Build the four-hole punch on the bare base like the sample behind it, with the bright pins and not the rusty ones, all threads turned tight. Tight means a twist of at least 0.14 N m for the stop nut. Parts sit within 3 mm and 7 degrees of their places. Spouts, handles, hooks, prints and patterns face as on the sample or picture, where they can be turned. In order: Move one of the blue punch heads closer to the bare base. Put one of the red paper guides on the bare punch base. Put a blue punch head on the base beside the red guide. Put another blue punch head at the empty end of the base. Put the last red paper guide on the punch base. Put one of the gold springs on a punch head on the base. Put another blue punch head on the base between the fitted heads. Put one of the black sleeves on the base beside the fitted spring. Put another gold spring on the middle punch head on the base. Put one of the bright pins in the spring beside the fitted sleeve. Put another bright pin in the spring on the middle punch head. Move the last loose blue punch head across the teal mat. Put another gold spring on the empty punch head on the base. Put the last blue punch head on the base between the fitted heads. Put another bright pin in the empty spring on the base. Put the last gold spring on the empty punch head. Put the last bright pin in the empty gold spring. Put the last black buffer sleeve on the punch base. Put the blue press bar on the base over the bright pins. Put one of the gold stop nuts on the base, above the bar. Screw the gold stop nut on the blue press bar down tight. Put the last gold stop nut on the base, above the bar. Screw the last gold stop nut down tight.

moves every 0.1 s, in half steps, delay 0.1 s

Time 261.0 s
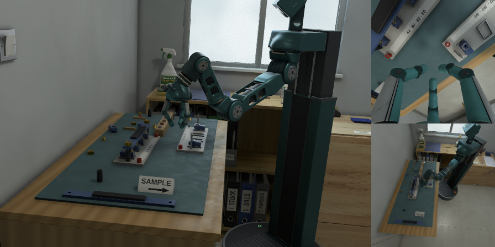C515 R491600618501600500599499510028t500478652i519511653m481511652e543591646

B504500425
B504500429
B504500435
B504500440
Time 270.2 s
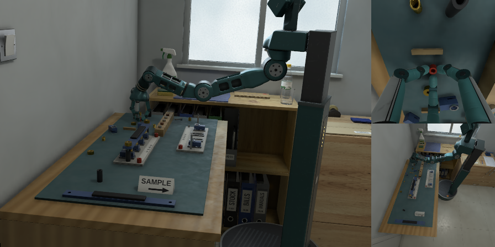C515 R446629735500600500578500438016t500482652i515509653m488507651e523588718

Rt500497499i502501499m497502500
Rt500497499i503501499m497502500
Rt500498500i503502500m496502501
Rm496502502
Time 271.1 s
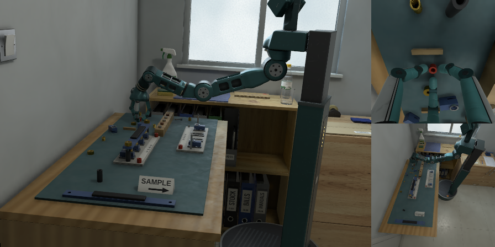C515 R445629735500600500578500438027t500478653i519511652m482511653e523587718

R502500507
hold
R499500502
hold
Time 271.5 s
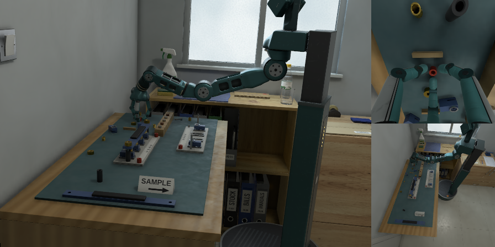C515 R446629737500600500579500438027t500478653i519511652m481511652e523588719

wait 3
R499500502
R501500504
hold
hold
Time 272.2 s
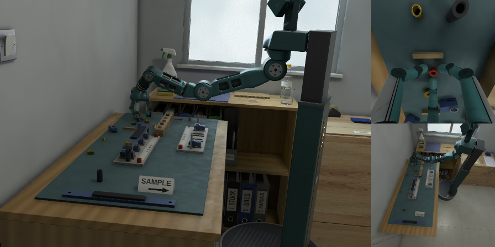C515 R446629737500600500579500438027t500478653i519511652m481511652e523588719

hold
Rt500505500i496498500m504497500
hold
Rt500505500i496498500m504497500
Rt500505500i496498500m505497500
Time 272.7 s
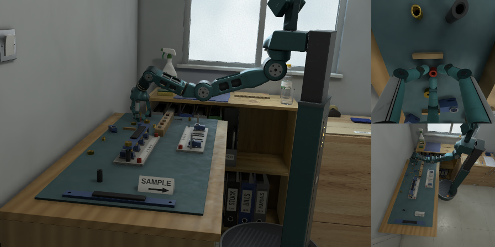C515 R446629737500600500578500438020t500482653i516509652m484509653e523588719

Rt500505500i496498500
Rt500505500i496498500m505497500
Rt500502499i498499499m503498499
Rt500503498i496498497m505497497
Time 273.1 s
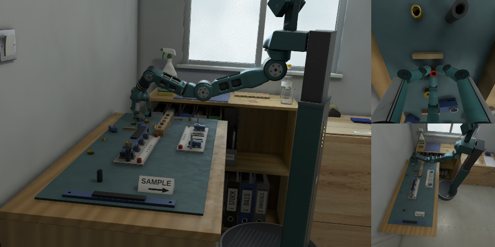C515 R446629737500600500578500438013t500486653i514508653m487507654e523588719

R500498500
R500496500
R500486500
R503472499
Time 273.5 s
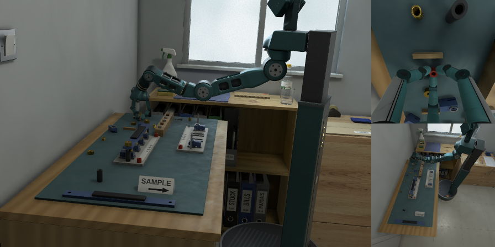C515 R446628737500600500578500438013t500486653i513508652m488507653e523587719

R513460498
R529456494
R547456492
R564460489
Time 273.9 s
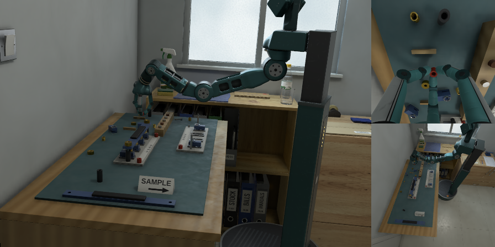C515 R451619736499600500578501438013t500486653i513508652m488507653e524591719

R573470487
R569480488
R553490492
R531496495
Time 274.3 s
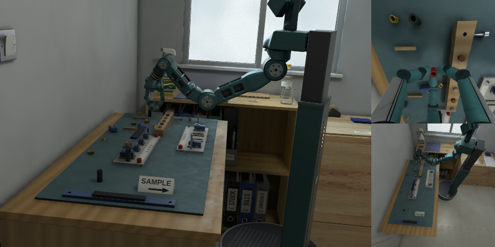C515 R465614734499600500578501438013t500486653i513508652m488507653e529600718

R513498498
R504498499
hold
R500500500
hold
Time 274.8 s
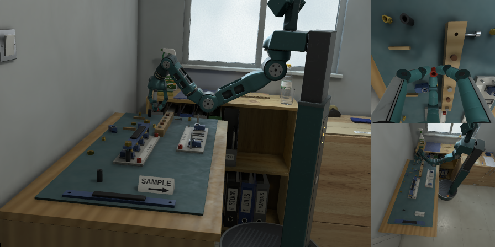C515 R467614733500600500578500438013t500486653i513508652m488507653e529601718

R500502500
Re504498501
Re506494500
Re508492500
R500502500e511490499
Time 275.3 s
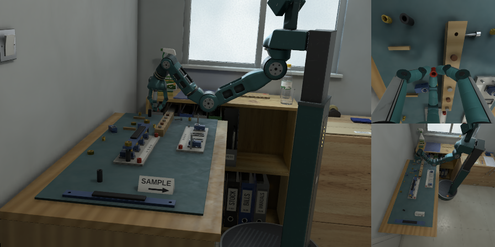C515 R467614733500600500578500438013t500486653i513508652m488507653e530600717

Re513486500
Re515484498
Re517482499
Re517480499
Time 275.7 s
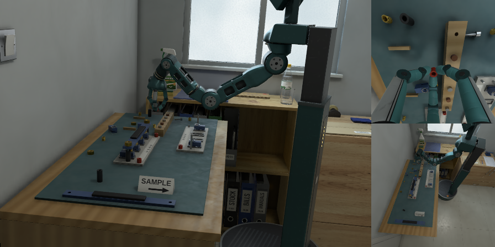C515 R467614733500600500578500438013t500486653i513508652m488507653e533596717

Re515480498
Re515482498
Re513482500
Re511484499
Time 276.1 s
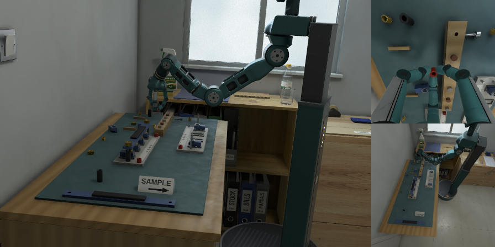C515 R467614733500600500579500438013t500486653i513508652m488507653e536592717

R500498500e508488500
Re506490500
hold
hold
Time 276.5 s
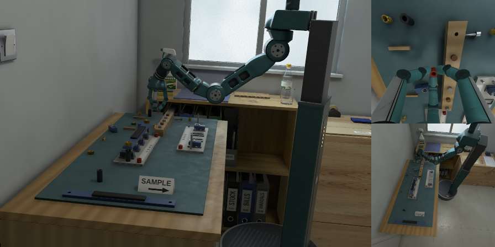C515 R467614733500600500578500438013t500486653i513508652m488507653e538589717

Ri497498499
hold
hold
R500494500
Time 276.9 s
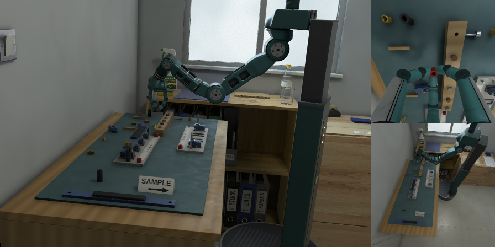C515 R467614733500600500578500438013t500486653i514508652m488507653e538590717

R503490499
R511482493
R524476484500498500500
R544478472500496500500
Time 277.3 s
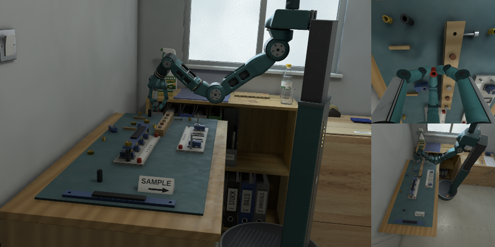C515 R468611732500600500579500438013t500486653i514508652m488507653e538590716

R563486461500496500500
R575498454500494500500
R581508450501494498500
R581516450499494497500
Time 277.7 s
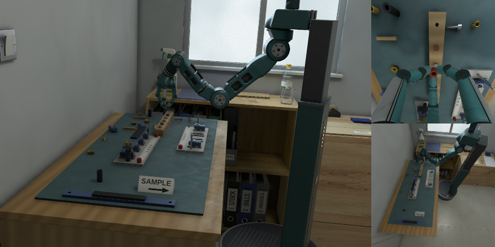C515 R482609724499600500581501441013t500486653i514508652m488507653e546598711

R581522450499492497500
R580530452501492498500
R573534456501492498500
R559536466499494497500
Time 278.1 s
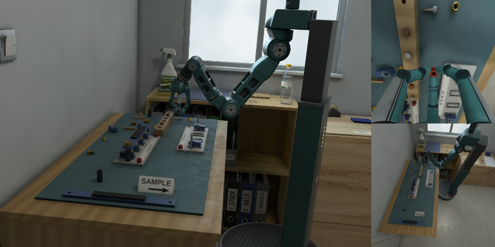C515 R499615713499600501584501446013t500486653i514508652m488507653e559608706

R543536476498494499500
R523526486
R508516494
hold
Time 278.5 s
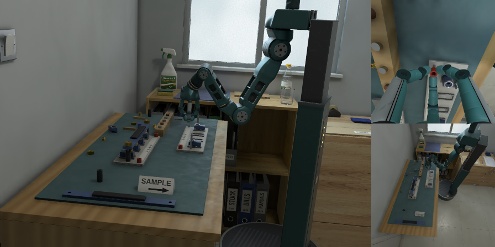C515 R507621709499600500586501449013t500486653i514508652m488507653e567612706

R500502500i496497498m504499498
hold
hold
Rm505499498
hold
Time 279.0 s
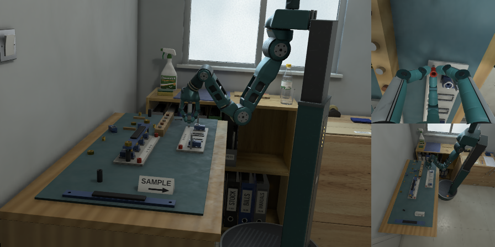C515 R507621709500600500586500449013t500486653i513508652m487507653e567612706

hold
R500502500501500498500
R501506498
R501510498m505499498
R500514500m505499498
R500512500m505499498
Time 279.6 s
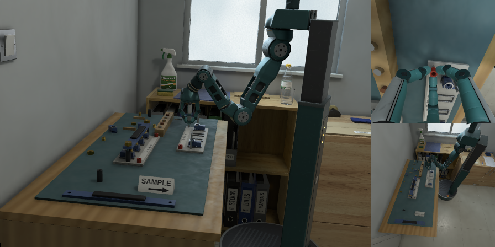C515 R507623708500600500586500449013t500486653i513508652m487507653e568612705

R502508501m505499498
R502504501m505499498
R500502500m505499498
Rm505499498
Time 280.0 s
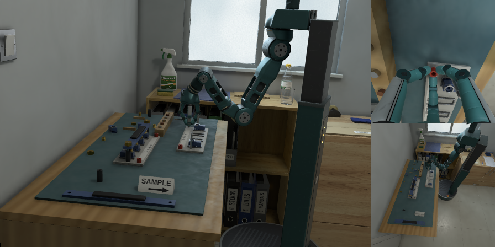C515 R507624709500600500586500449013t500486652i513508652m487507653e569613706

Ri497498499m505499498
Rt500505498i495496498m507498497
Rt500510495i489493494m514494492
R500502500t500516492i482489489m521490487
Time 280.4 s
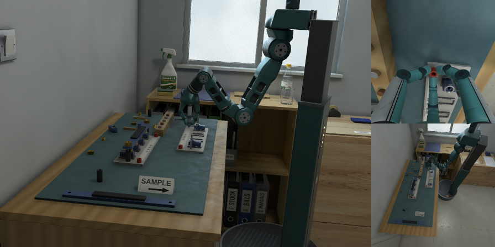C515 R507624709500600500586500449012t500486652i513507652m488507652e569613706

Rt500516491i481488488m521490487
Ri480488487m521490486
R500502500m521490486
R500504500i480488487m521490486
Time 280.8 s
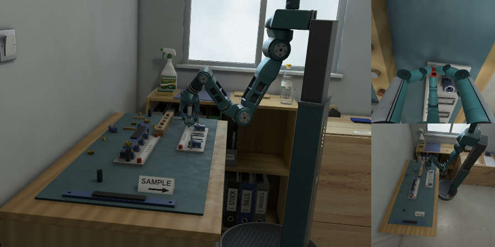C515 R507625709500600500586500449010t500488652i513507652m489507651e569613706

R500506500t501516491i479487486m522490486
R500508500i478487486m522489486
R500514500t501517490i478487485m523489485
R500520500i478487485m523489485
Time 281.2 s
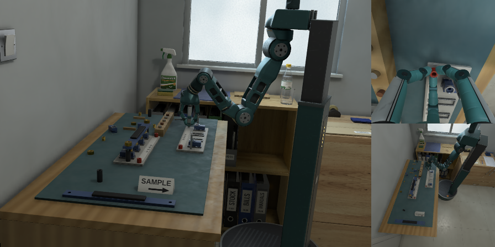C515 R507626709500600500586500449010t500488651i513507652m489506651e570613706

R503520499i478487485m523490486
R503518499i477486485m523490486
R500514500i478487485m523490485
Rm523490485
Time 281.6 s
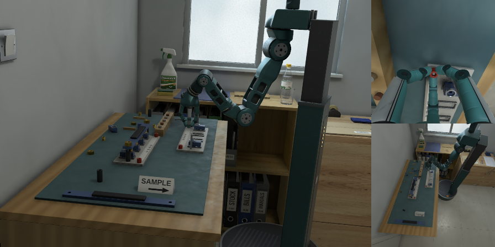C515 R507627709500600500586500449010t500488651i512507651m489506651e571613706

R500506500m523490485
R502498501t501517491m523490486
R500498500t501517491m523490486
Rt501517490i478487485m523490485
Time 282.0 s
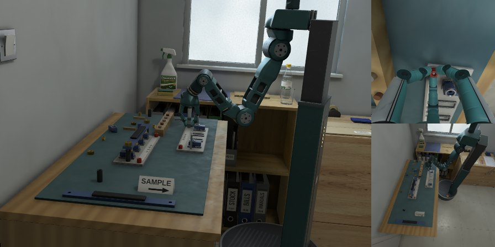C515 R507627709501600500586500449010t500488651i513507651m489506651e571613706

Rt501517490m523490485
Rt501517490m523490485
Rt501517490i478487485m523490485
Rt501517490m523490485
Rt501517490m523490485
Rt501517490m524490485
Rt501513493i483490489m518492489
R500498500t500504498i494496497m506497497
R500496500t500499500i501500500m499500500
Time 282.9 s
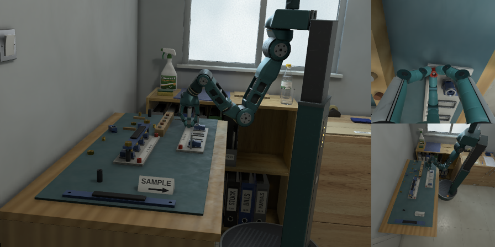C515 R507627709500600500586500449010t500487651i513507652m489507651e571613706

Rt500499500
R500496500t500499500i501501500m499501500
R502492501t500498499i501501499m499501499
R500486500t500495500i504502500m496503500
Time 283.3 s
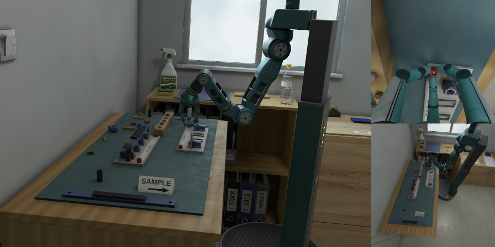C515 R507626709500600500586500449016t500485652i515509652m486508652e570613706

R495472503t500494500m495503500
R486460510
R471456526500502500500
R451460541502504501500
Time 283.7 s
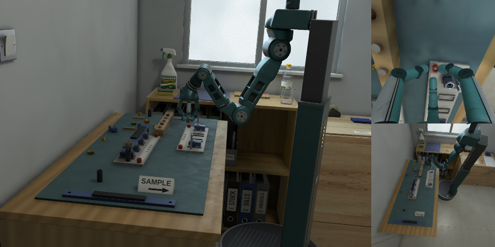C515 R504618711500600500585500448026t500479652i518511652m482511652e563610706

R432470556501504503500
R421478565501502503500
R417484570501502503500
R417488570501502504500
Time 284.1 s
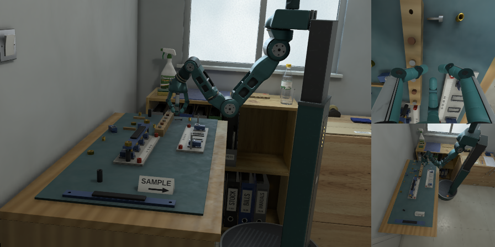C515 R488613724499600501584501446026t500479652i518511652m481511652e550602712

R419492571501500504500
R416496572503498505500
R416500572
R418504573503498505500
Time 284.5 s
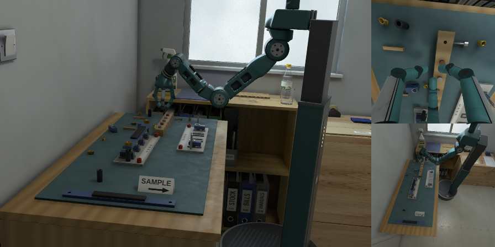C515 R470612740498600502584503447026t500479652i518511652m481511652e540592721

R418508573
R421512572501496504500
R423516570503496505500
R429522566503496505500
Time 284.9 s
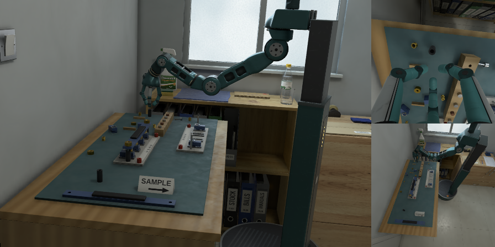C515 R453614756496600503586505448026t500479652i518511652m481511652e531578729

R444528552503496505500
R459532535
R478528518
R490518505
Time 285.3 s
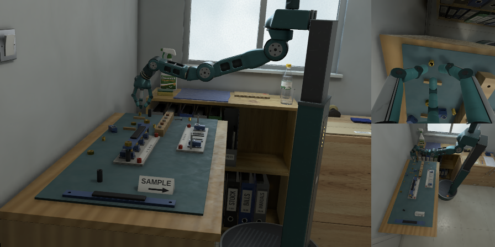C515 R445620764495600503586506450026t500479652i518511652m481511652e526565734

R498510499
hold
hold
R498512499501498503500
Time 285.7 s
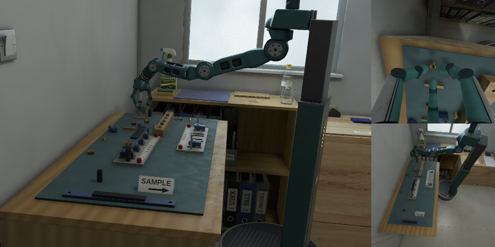C515 R444621764494600504586507450026t500479652i518511652m481511652e526565734

R496524501503498505500
R496532501503498505500
R496534501
R498528499499500502500
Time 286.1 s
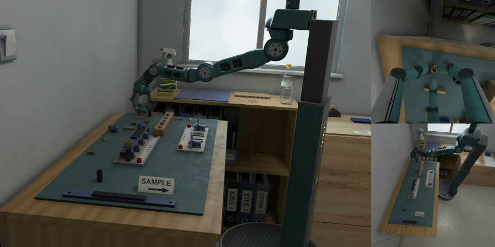C515 R443628764491599505587510451026t500479652i518511652m481511652e527567734

R500514500
hold
hold
hold
hold
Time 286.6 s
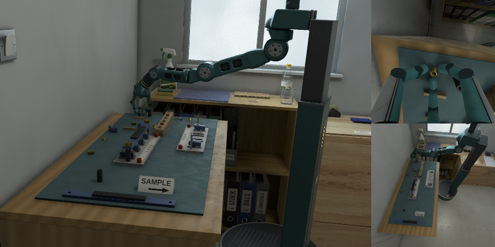C515 R443629764491599505587511451026t500479652i518511652m481511652e527567734

hold
Rt500504500i496498500m503498500
hold
Ri496498500
Rt500504500i496498500m503498500
Ri496498500m503498500
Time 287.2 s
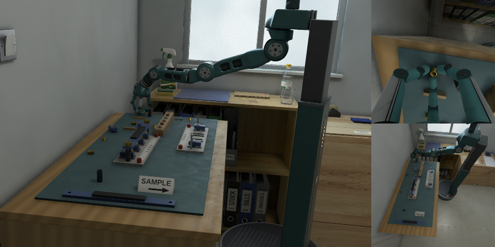C515 R443629764491599505587511451018t500483652i514508652m485509652e527567734

Rt500504500i496498500m503498500
Rt500504501i496497500m503498501
Rt500499500i499499499m501500500
Rt500502498i495497497m504498497
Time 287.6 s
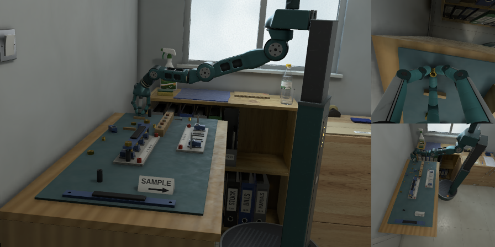C515 R443629764490599505587511451013t500485653i512507653m486508653e527567734

Rm504498497
R500500500t500505499i494497498m505497498
R500494500t500504499m504498499
R502482501
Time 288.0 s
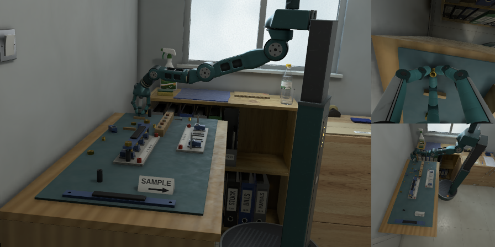C515 R443629764491599505587510451012t500486652i512507653m487507652e527567734

R502466501
R504454495
R506444487
R516446469500498500500
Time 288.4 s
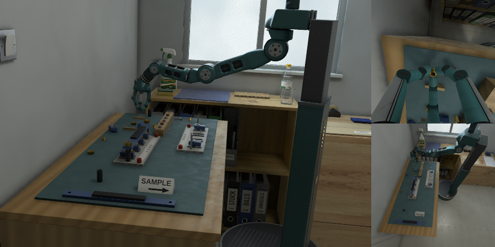C515 R444620763490599505587511451012t500486652i512507653m487508652e528570733

R529456446
R544466428501496503500
R553472418501496503500
R561478412499496502500
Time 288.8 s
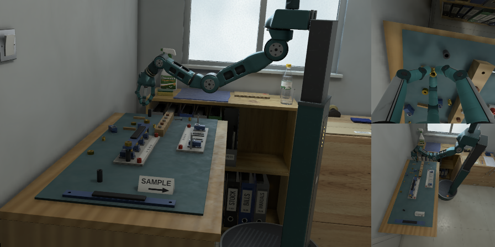C515 R453612749488599505588513453012t500486652i512507653m487507652e534583725

R563480413499496502500
R567482414499496502500
R570482417499496504500
R575486421499494504500
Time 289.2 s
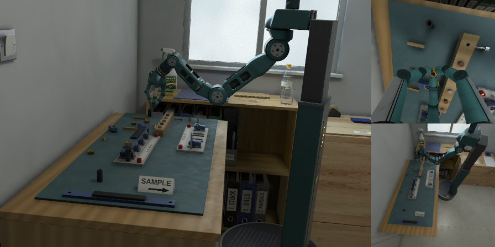C515 R467607731484599505588516456012t500486652i512507653m487508652e542595716

R578488424499494502500
R582490427499496502500
R585492430497496501500
R587496435497494501500
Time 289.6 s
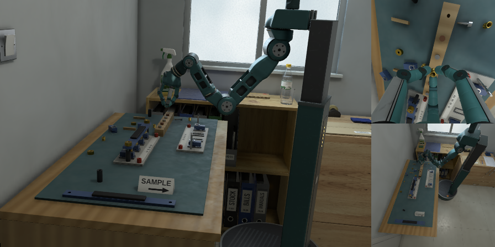C515 R484605716481598504589519459012t500486652i512507653m487507652e552603708

R591498438497494503500
R593500443497496503500
R595502450497496501500
R587504458498496499500
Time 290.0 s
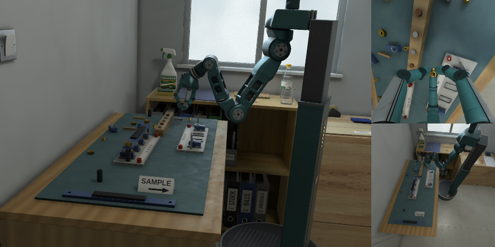C515 R504605703478598501590521462012t500486652i512507653m487507652e564610702

R571506468497496495500
R546512479499496489500
R523522488500498487500
R509536492501500484500
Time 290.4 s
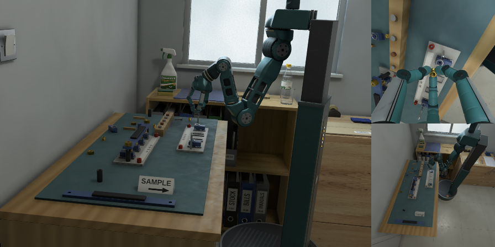C515 R515607698483599500592516465012t500486652i512507653m487507652e569612700

R505546497502500480500
R504542499503500482500
R502528501
R500514500
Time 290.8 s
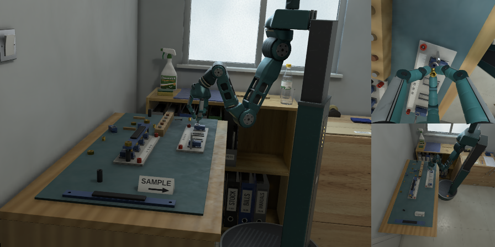C515 R517616698495600502593506465012t500486652i512507653m487507652e572613701

hold
R500500500
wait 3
R499504502
R499508502
